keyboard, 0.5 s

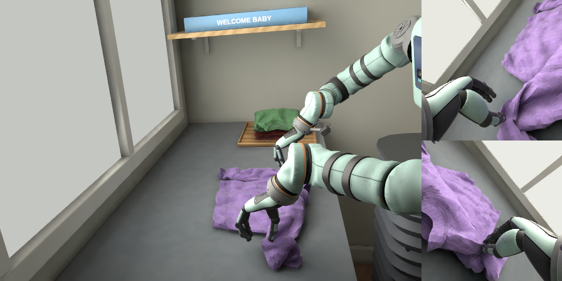R 185 453 1032, 0 100 0, -100 0 2, 0, tips 13 33 105, 19 43 106, 5 43 105. L 65 458 692, 0 100 0, 93 0 -36, 34, tips 13 -16 105, 18 -63 105, 4 -62 106. Base. Camera 1290, -3 32 95, 100 9 0

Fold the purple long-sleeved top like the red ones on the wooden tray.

L> d34 r31 w26 i1 e1 j2
